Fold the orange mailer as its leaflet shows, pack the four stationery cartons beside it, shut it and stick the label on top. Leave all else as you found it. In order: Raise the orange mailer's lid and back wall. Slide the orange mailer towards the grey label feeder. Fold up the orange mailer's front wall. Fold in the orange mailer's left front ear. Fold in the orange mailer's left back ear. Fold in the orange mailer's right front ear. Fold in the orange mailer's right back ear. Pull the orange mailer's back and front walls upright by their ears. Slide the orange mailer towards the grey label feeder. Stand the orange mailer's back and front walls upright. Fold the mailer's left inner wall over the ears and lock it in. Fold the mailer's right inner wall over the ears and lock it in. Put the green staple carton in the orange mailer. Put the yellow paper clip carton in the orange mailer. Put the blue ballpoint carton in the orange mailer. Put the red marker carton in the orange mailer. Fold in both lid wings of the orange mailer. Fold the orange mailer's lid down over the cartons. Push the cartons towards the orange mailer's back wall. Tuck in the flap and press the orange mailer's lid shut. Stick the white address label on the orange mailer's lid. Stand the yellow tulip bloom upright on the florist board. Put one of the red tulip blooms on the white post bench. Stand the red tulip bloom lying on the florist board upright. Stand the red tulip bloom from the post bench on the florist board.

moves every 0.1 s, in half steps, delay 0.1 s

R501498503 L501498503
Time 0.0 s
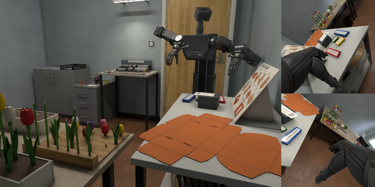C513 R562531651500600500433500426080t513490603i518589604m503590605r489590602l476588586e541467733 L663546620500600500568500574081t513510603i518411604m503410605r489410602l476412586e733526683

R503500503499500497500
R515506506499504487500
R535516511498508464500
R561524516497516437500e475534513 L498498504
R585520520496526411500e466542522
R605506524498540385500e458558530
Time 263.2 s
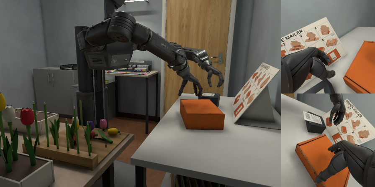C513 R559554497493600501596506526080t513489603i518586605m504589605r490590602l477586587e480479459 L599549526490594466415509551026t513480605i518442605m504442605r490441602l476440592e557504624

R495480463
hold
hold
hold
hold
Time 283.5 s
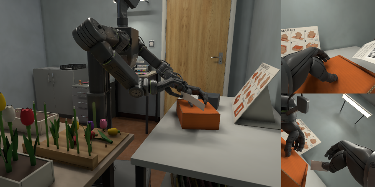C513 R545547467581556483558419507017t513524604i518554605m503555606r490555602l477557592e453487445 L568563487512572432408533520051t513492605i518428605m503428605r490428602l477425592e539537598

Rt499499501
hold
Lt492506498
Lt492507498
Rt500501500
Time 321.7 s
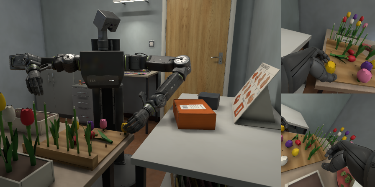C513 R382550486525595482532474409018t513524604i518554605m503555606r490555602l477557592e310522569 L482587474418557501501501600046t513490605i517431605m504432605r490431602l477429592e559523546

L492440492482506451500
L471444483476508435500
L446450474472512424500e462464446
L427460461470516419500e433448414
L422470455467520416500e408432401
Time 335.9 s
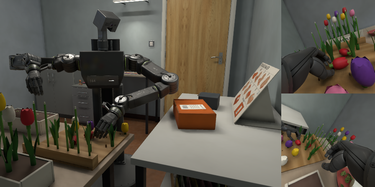C513 R382551486525595482532474409018t513524604i518554605m503555606r490555602l477557592e310522569 L450593462451581466503540591018t513476604i518446605m503445605r490444602l477442592e539547528

Lt500501501m500500501
hold
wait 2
Lt500497500i500502500m500504500r500503500l500503500
Lt500495500i500504500m500506500r500505500l500505500
Lt500495500i500504500m500506499r500505500l500506500
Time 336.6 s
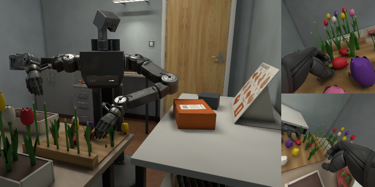C513 R382551486525595482532474409018t513524604i518554605m503555606r490555602l477557592e310522569 L450593462451581466503540591019t513476605i517445605m503445606r490445602l477442592e539547528

Lt500495500i500504500m500505499r500506500l500506500
Lt500496500i500504500m500503500
Lt500499500i500501500m501500500l500503500
Lt500495498i500502499m500501499r500504500l500505500
Lt501491497i500504499m500502499
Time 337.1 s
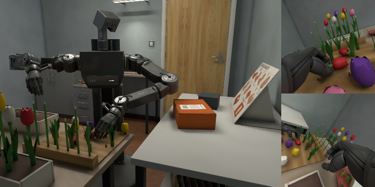C513 R382551486525595482532474409018t513524604i518554605m503555606r490555602l477557592e310522569 L450593462451581466503540591007t513471605i518450605m503452605r490452602l477450592e539547528

hold
Lt501494498i500505498
Li499507498m500501500r500501500
Lt501498499i499506498
Lt501499500i500504499m500499500r500501500
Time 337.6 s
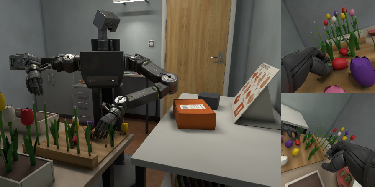C513 R382551486525595482532474409018t513524604i518554605m503555606r490555602l477557592e310522569 L450593462451581466503540591003t513467603i518449605m503454604r490456602l476454592e539547528

hold
L501498503i500503499
L502494505
L504486506
L508476508e509480500
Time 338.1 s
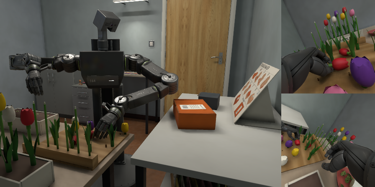C513 R382551486525595482532474409018t513524604i518554605m503555606r490555602l477557592e310522569 L450593462451581466503540591005t513469604i518450605m503453604r490456602l476454592e539547528

L509468508
L508474508
hold
hold
hold
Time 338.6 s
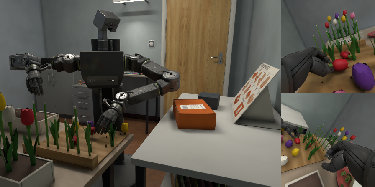C513 R382551486525595482532474409018t513524604i518554605m503555606r490555602l477557592e310522569 L451588463451581466503540591005t513469604i518450605m503453604r490456602l476454592e541544528

L514494504502498501500
L525488507505498502500t502495499m500501500
L539480511507496503500i500503499
L551472514511494505500
L572460516516490507500t501496499i500504499l500501500e548454539
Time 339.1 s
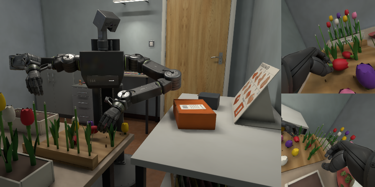C513 R382551486525595482532474409018t513524604i518554605m503555606r490555602l477557592e310522569 L455587464451581468502538592004t513469604i518450605m503454604r490456602l476454592e544542530

L588448519520488509500r500501500e560436553
L597438519526488511500i499505498m500501500
L600434511529490513500t501494498i499506498
L601438494531490514500t501493498
L600444472529492517500t502491497i500506498m500501500
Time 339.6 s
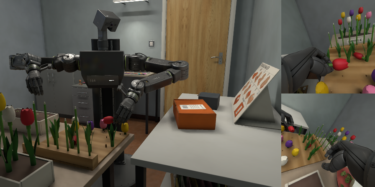C513 R382550486525595482532474409018t513524604i518554605m503555606r490555602l477557592e310521569 L471577468448582475493525597003t513468604i517450605m503455604r490457602l476455592e556529542

L595458448525492518500t502491497i500507498
L593472432520492515500t502493498
L592486425513492510500t501498499i500505498m500499500
L594496426509494504500
L596506431507496499500
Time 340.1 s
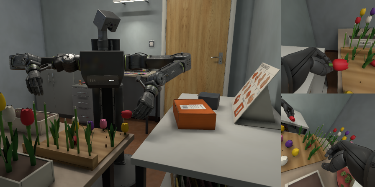C513 R382551486525595482532474409018t513524604i518554605m503555606r490555602l477557592e310522569 L494568457440579488485503599002t513467604i518450605m503456604r490457602l476455592e559519546

L597516438507500494500t502493498
L592530449504504491500t502491498i499505499m500501500
L584540458501508487500t502489496i499506498
L566542470498510484500i499508497m500502499
L548538480498508486500t502492497
